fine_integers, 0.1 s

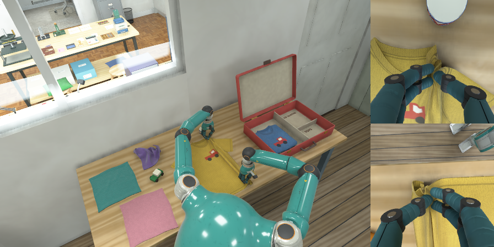R 430 66 49, 1 0 -100, -88 48 -1, 0, tips 0 -8 145, 12 5 146, -12 5 147. L 638 441 45, -1 1 -100, 87 -49 -1, 0, tips 0 11 145, 12 -5 147, -12 -5 146. Base. Camera -453 -215 1334, 59 45 -67, 54 -83 -9
43026,6638,4922,-15928,27004,-86,0,0,-765,14547,1152,512,14625,-1152,455,14690,63754,44066,4526,-26992,-15837,64,0,0,1051,14541,1152,-518,14670,-1151,-530,14621,0,0,0

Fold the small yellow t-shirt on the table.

42194,7083,6122,-15927,27018,-92,0,0,2223,12601,1151,-1754,13316,-1152,-1936,13296,62972,44425,5626,-26989,-15838,75,0,0,-1915,12713,1151,1935,13292,-1151,1675,13315,5,-23,2
